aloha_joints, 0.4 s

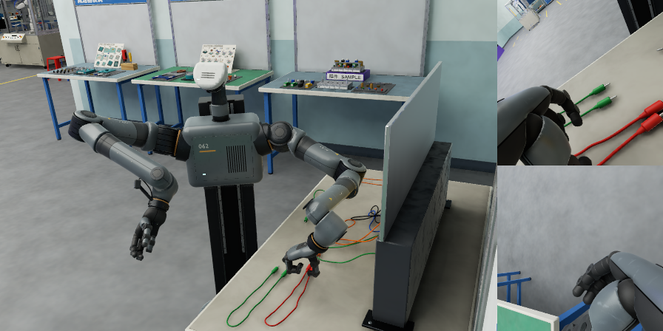R joints 111 82 -112 130 -127 71 57, 543 -241 203, 97 4 -23, -17 -55 -82, 37, tips 17 20 124, 26 73 124, 6 74 125, -13 40 67. L joints 41 59 -37 94 107 -90 -80, 520 228 57, 0 1 -100, 43 90 1, 24, tips 17 -18 108, 26 -74 109, 6 -44 75, -13 -40 67. Torso joints 660. Base. Camera 1688 89 921, -92 0 -39, 3 100 -6
[0.716, 1.033, -0.647, 1.646, 1.859, -1.569, -1.388, 0.25, 0.017, -0.018, 0.108, 0.026, -0.074, 0.109, 0.006, -0.044, 0.075, -0.013, -0.040, 0.067, 1.943, 1.436, -1.957, 2.262, -2.219, 1.231, 1.002, 0.38, 0.017, 0.020, 0.124, 0.026, 0.073, 0.124, 0.006, 0.074, 0.125, -0.013, 0.040, 0.067, 0.660, 0.000, 0.000, 0.000]

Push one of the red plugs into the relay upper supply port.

[0.555, 1.143, -0.603, 1.782, 1.793, -1.257, -1.067, 0.26, 0.018, -0.018, 0.108, 0.026, -0.075, 0.109, 0.006, -0.043, 0.075, -0.013, -0.040, 0.067, 1.941, 1.434, -1.958, 2.260, -2.221, 1.230, 1.004, 0.38, 0.017, 0.020, 0.124, 0.026, 0.073, 0.124, 0.006, 0.073, 0.125, -0.013, 0.041, 0.068, 0.661, 0.000, 0.000, 0.000]
